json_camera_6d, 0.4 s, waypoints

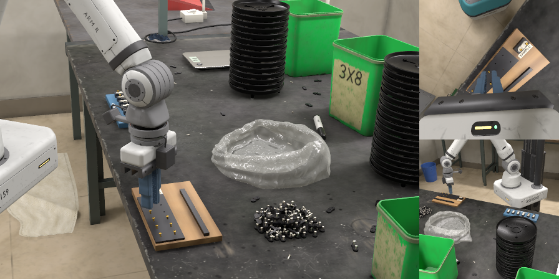R -109 109 1137, -2 91 41, 49 -35 80, 12. Camera 1385, 3 -91 -42
{"arm": {"position": [-0.109, 0.109, 1.137], "rotation": [-0.872, -0.216, 0.439, 0.488, -0.351, 0.799], "gripper": 0.012}}

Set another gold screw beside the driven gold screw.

{"arm": {"position": [-0.109, 0.123, 1.143], "rotation": [-0.873, -0.209, 0.441, 0.488, -0.348, 0.800], "gripper": 0.012}}
